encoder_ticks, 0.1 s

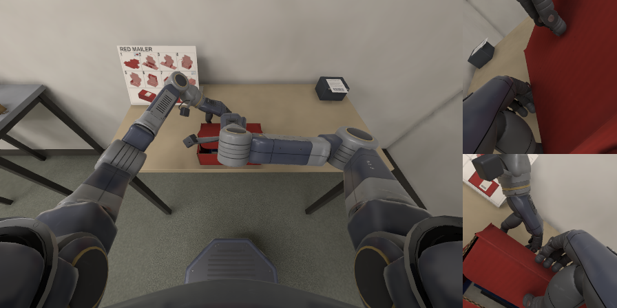R joints 14 71 -85 111 17 -99 83, 483 12 891, 32 1 -95, 95 1 32, 47, tips 15 16 124, 21 77 125, 4 78 125, -13 78 122, -27 80 109. L joints 14 65 -49 43 86 -81 -71, 607 46 807, 0 -14 -99, -4 99 -14, 52, tips 15 -13 124, 21 -80 125, 4 -80 126, -13 -81 122, -27 -83 109. Torso joints 469. Base. Head 0 55. Camera 106 0 1320, 57 0 -82, 0 -100 0
2207,2852,1080,3309,2240,921,2994,47,15,16,124,21,77,125,4,78,125,-13,78,122,-27,80,109,2206,2792,1488,2537,3028,1129,1235,52,15,-13,124,21,-80,125,4,-80,126,-13,-81,122,-27,-83,109,469,0,0,2048,2047,2675

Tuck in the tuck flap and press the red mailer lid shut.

2206,2841,1004,3327,2144,917,3055,32,15,22,124,21,77,125,4,78,125,-13,78,122,-27,80,109,2206,2793,1488,2539,3029,1128,1234,52,15,-13,124,21,-81,125,4,-80,126,-13,-80,122,-27,-83,109,468,0,0,2048,2046,2675
